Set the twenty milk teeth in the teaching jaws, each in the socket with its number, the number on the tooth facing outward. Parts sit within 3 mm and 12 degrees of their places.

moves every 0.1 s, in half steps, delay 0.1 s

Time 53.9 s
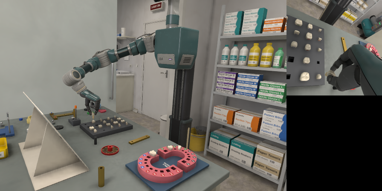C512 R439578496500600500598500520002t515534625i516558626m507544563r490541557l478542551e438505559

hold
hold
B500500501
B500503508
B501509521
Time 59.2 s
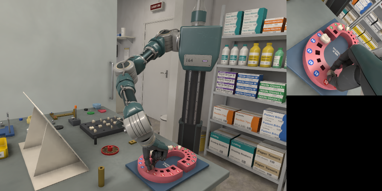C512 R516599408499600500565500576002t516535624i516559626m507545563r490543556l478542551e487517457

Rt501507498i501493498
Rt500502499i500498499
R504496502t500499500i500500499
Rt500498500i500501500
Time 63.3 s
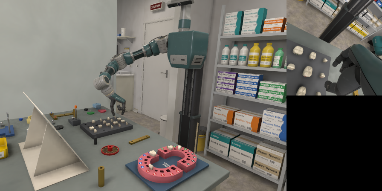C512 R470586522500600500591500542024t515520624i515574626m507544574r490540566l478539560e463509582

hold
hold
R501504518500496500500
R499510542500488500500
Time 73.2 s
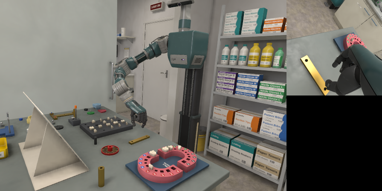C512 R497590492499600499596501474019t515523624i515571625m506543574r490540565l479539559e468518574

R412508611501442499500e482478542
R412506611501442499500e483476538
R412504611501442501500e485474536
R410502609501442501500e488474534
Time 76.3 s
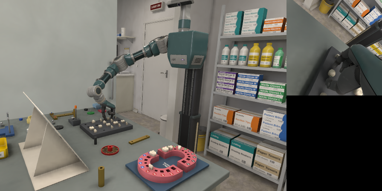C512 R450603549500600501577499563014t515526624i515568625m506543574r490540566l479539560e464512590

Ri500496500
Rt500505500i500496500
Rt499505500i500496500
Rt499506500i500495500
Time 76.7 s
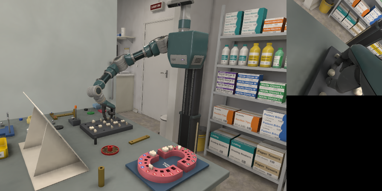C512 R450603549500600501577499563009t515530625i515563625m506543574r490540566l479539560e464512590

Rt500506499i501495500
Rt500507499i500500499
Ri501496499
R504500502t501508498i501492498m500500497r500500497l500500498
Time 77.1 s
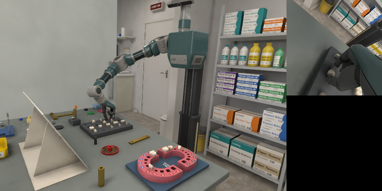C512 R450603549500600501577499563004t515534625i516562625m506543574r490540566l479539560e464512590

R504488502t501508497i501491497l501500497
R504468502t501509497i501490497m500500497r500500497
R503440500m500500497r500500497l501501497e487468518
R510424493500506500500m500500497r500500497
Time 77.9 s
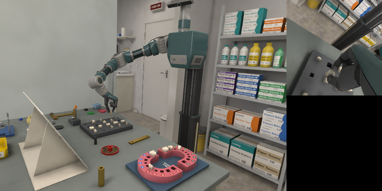C512 R459587539500600501591500541003t515534624i516560625m506544568r490540559l479540554e463507594

R605482398499570499500e506518489
R605486398499570499500m500500497l500501498e507520487
R604488397499568499500
R604490397499566499500m500501498r500501499l500501499
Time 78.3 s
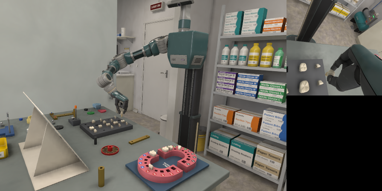C512 R480583518501600501600500492003t515534624i516560625m507544565r490541557l478541552e464510591

R601492400499562499500
R598494403499558499500
R590494409499554499500r499501499e510518455
R586496416499552501500e509514451
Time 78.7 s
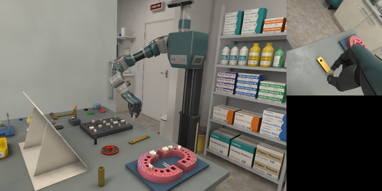C512 R500582498501600501587499451003t515534624i516560625m507545563r490542557l478541551e466515583

R579498423499548501500
R576500426497546500500
R573500426499544499500
R574500424500544500500
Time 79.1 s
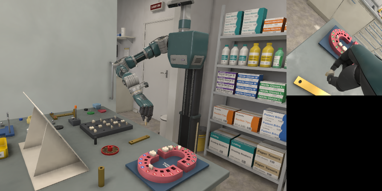C512 R515581482501600500566500425003t515534624i516560625m507545563r490542556l478541551e470520572

R577502422500548500500
R582502418499552501500
R588506409499558501500
R592508405500562500500
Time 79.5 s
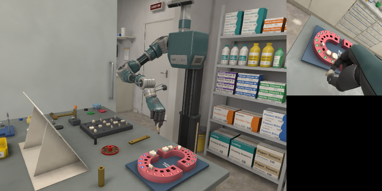C512 R531582465501600500536500407003t515534624i516560625m507545563r490542556l478541551e483531556

R582512418500558500500
R560516438499550501500
R532524467500530503500
R512526489
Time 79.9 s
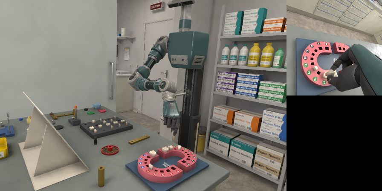C512 R546584449501600500499500400003t515534624i516560625m507545563r490542556l478541551e502539544

R500518500499502501500
R500506503
R501502504500500500500
R503500503
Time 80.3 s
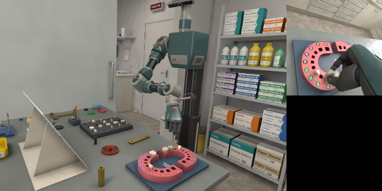C512 R546587449500600500497500400003t515534624i516560625m507545563r490542556l478541551e503540545

R503500500
hold
R501510499e496492493
R501522499501500501500e493488490
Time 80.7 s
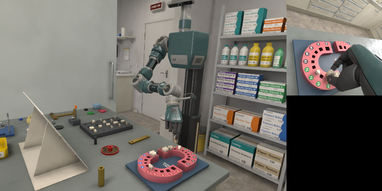C512 R546588449500600500497500400003t515534624i516560625m507545563r490542556l478541551e502540544

R501530499e492488488
R504534499e499496493
R503534500e506502500
R503532503e508506503
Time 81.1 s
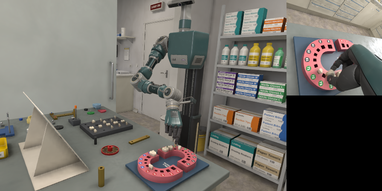C512 R546594448500600501497501400003t515534624i516560625m507545563r490542556l478541551e502538543

R503526503500502500500
R501522501
R501514501
R501508501
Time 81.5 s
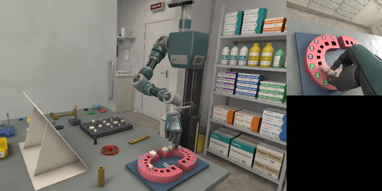C512 R546599449500600501496501400003t515534624i516560625m507545563r490542556l478541551e504540544

hold
hold
hold
Rt501505499i501495499
Rt501500500i500499500
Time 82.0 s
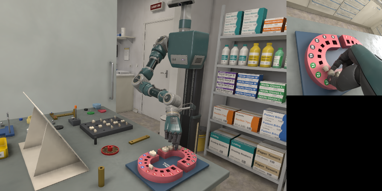C512 R546600449500600501496501400003t515534624i516560626m507545563r490542556l478541551e504540544

R501498501t500499500i500501500
Rt500498500i500502500
R501498501t500498500i500502500
R501494501t500497500i500503500
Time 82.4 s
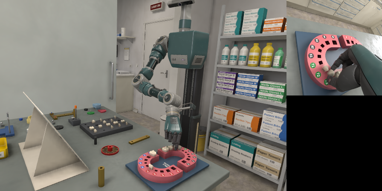C512 R546600449500600501496501400007t515532625i516562626m507545563r490542556l478541551e504540544

R501480501t500492500i499508500m500498503r500500503l500499502
R497466503t500487500i499513500m500498504r500499504l501498505
R477452516m500499507r501497504l500499504
R451450535500504500500m500500506r500500504
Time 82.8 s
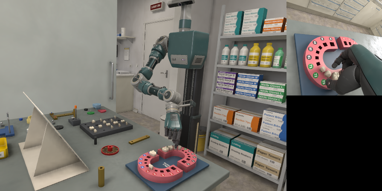C512 R544593450500600501496501400022t515521625i515574626m507543567r490541560l478540555e500539545

R423470561500514500500m500501506r500500504l500500502e439494563
R403494581500526500500m500501504r500500504e441500586
R397508592500534500500r500499503e450504602
R399508595500536500500r500500502l501500502e460504606
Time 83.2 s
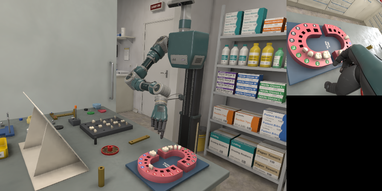C512 R526590465500600500480500402027t515518625i515576626m507544573r490540564l478540557e489538562

R402508595500536500500r500500502e466500606
R402506595501536501500e470492605
R404506596501536501500m500500501l500500501e474486604
R407504596500534500500l500499501e478480603
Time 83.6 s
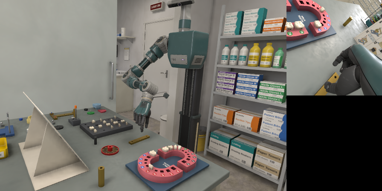C512 R505591485500600500455500411027t515518625i515576626m507544574r490540566l479540559e482537584

R408502598500534500500e481472603
R409498599501534501500e484464600
R411498601501532501500e487458597
R413498601500530500500e490454594
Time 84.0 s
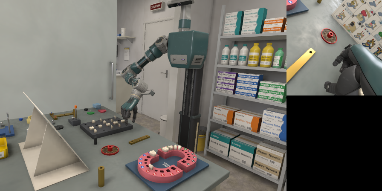C512 R483591509500600500433500426027t515518625i515576626m507544574r490540566l478539559e479530605

R413496601500528500500e493448592
R416496598501526501500e497444585
R432502583501516501500e499448569
R451508562500508500500e500458550
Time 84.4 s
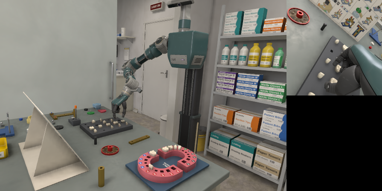C512 R468591527500600500423500436027t515518625i515576626m507544574r490540566l478539559e479519622

R474516533
R494522511
R504516499
hold
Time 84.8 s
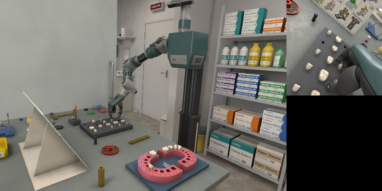C512 R465595531500600500422500437027t515518625i515576626m507544574r490540566l478539559e479518625

hold
hold
R503514500501500501500
R506530497504500502500
R507536499
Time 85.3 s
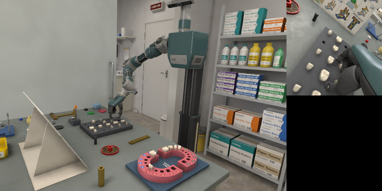C512 R465597531500600500422500437027t515518625i515576626m507544574r490540566l478539559e480520624

R506530497
R503522500
R503514500
R503508500
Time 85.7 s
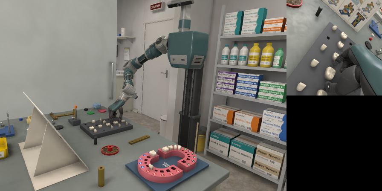C512 R465603531500600502422501437027t515518625i515576626m507544574r490540566l478539559e481522623

hold
hold
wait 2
Rt500503500i501495500
Rt500509500i500489500
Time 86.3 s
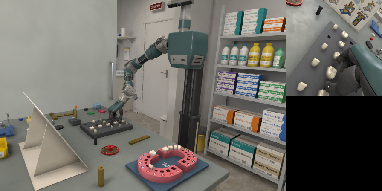C512 R465604531500600502422501437025t515519625i515574626m507544574r490540566l478539559e481522623

Rt500507500i500492500
Rt500506499i500493499m500500499r500500499l500500499
Rt501510498i502490497m500500497r500500497l501500497
Ri502490497
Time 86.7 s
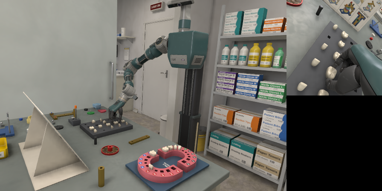C512 R465604531500600502422501437014t515526624i515566625m507544573r490540565l479539558e481522623

R504496499m500500497r500500497l501501497
R504484499t500509498m500500497r500500497l501501497
R504466499m500500497
R503440500i500492498m500500497r500500497l500500498
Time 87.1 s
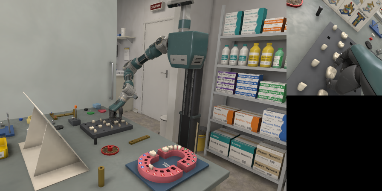C512 R465599531500600502422501437014t515526624i516566625m507544569r490540561l479540554e480521623

R499422493500494500500t501509498m500500497r500500497l500500498
R481426465500470500500
R464442435500446500500m500500497r500501497l500501498e458456473
R454458422499440501500e455460458
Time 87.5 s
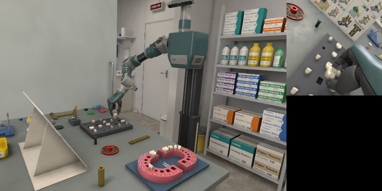C512 R460585522499600501440501420014t515526624i515566625m507544566r490541558l479540552e475514622

R456468424497444500500m500500497
R465476437497452500500
R475478450497460500500m500501498r499501499l500501499
R484484466499472501500
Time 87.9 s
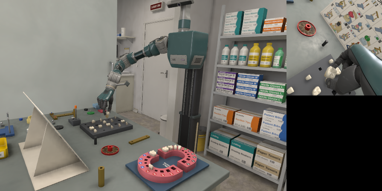C512 R453581510500600500467500406014t515526624i515566625m507544563r490541557l478541551e468508612

R488488476499484501500
R495494489500492500500r500502499
R502498496
hold
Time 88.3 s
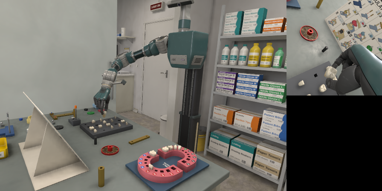C512 R451580507500600500474500403014t515526624i515566625m507545563r490543556l478542551e466507609

hold
hold
hold
R504498499
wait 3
B500502503
B498508513
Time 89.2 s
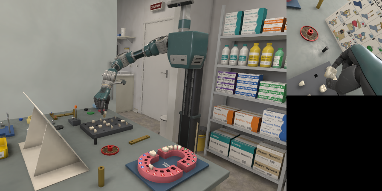C512 R451580507500600500474500403014t515526624i515566625m507545563r490543556l478542551e466507609

B496517528
B493526544
B491533557
R507498496 B489538566
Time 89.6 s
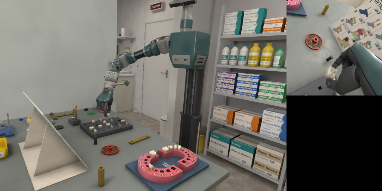C512 R462580491500600499483499401014t515526624i515566625m507545563r490543556l478542551e469507590

B488542573
B487544576
B486543576
B487541572
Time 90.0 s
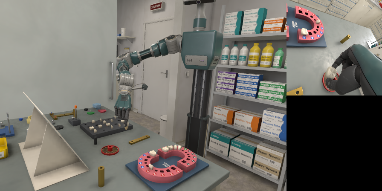C512 R500580454500600500507500400014t515526624i515566625m507545563r490543556l478542551e481507556

B488537565
B491532556
B493525544
B496517530
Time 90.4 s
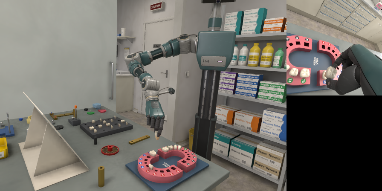C512 R529580436500600500522500403014t515526624i515566625m507545563r490543556l478542551e496507532

B498509515
hold
hold
hold
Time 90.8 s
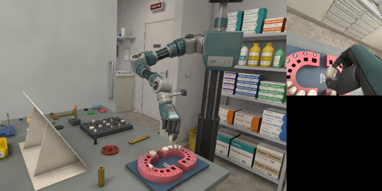C512 R537580432500600500526500404014t515526624i515566625m507545563r490543556l478542551e498507528

hold
hold
R506500497500498500500
R502502493500492500500
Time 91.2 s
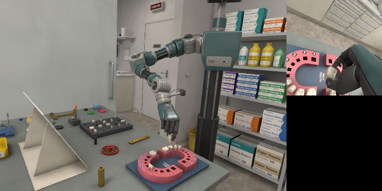C512 R537580432500600500526500404014t515526624i515566625m507545563r490543556l478542551e498507528

R503504486500484500500
R505504479500476500500
R507504463500470500500
R509504448499468501500
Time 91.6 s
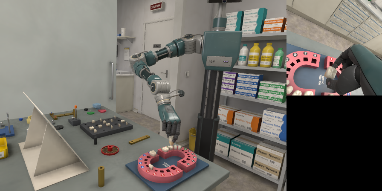C512 R537581427500600500541500409014t515526624i515566625m507545563r490543556l478542551e500507522

R512506434499468501500
R512508428499470501500
R510510438499476501500
R508516459499484501500
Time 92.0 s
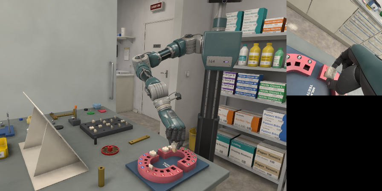C512 R539583413500600500559500420014t515526624i515566625m507545563r490543556l478542551e507510508

R505520482500492500500
R502522496
R501514501
R504504502499500501500
